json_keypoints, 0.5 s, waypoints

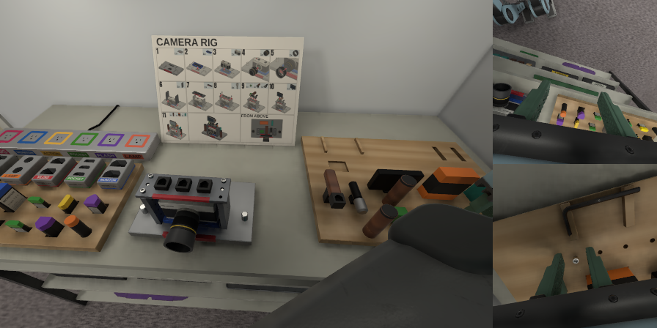R 182 -614 50, 2 0 -100, 52 85 1, 32. L 367 271 270, 0 0 -100, 42 91 0, 70. Base. Head -27 47. Camera 201 -36 466, 61 -31 -73, -45 -89 0
{"right": {"points": [180.1, -613.7, 169.9, 168.4, -636.5, 49.8, 196.0, -591.8, 50.1]}, "left": {"points": [367.6, 271.3, 389.8, 386.4, 312.1, 269.8, 348.4, 230.9, 269.7]}, "base": [0.0, 0.0, 0.000], "head": [-0.465, 0.812]}

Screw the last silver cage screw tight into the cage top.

{"right": {"points": [193.0, -621.7, 154.8, 180.4, -645.2, 34.9, 207.1, -600.0, 34.7]}, "base": [0.2, 0.1, 0.000]}
